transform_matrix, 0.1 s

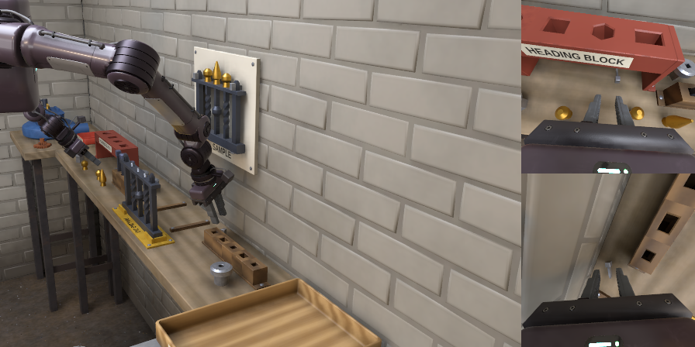R 575 -185 884, 32 9 -94, -74 -60 -31, 29. L 304 494 874, 67 14 -73, 21 -98 0, 26. Base. Camera 160 -1477 1458, 37 88 -31, 93 -38 3
right matrix: 0.588 -0.742 0.321 0.575 -0.799 -0.596 0.086 -0.185 0.127 -0.307 -0.943 0.884; gripper: 0.029
left matrix: 0.709 0.211 0.673 0.304 0.155 -0.977 0.143 0.494 0.688 0.003 -0.726 0.874; gripper: 0.026
base: 0.000 0.000 0.000

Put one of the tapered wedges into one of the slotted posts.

right matrix: 0.588 -0.742 0.321 0.574 -0.799 -0.596 0.086 -0.185 0.127 -0.307 -0.943 0.884
left matrix: 0.716 0.245 0.654 0.333 0.180 -0.970 0.166 0.486 0.675 -0.001 -0.738 0.867
